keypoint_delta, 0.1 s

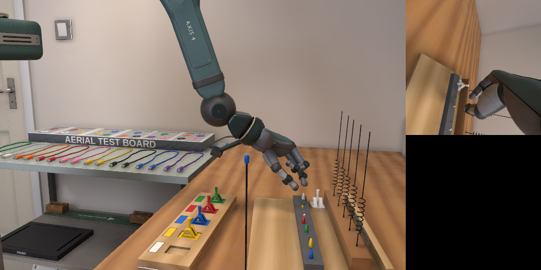R 204 267 823, 44 77 -46, 78 -7 62, 6, tips 15 32 124, 16 62 125, 6 44 75. Base. Camera 342, 0 19 98, 100 1 0

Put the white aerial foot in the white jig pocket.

R526512527520481491523482501t500499500i500500500m500500500 B500500500
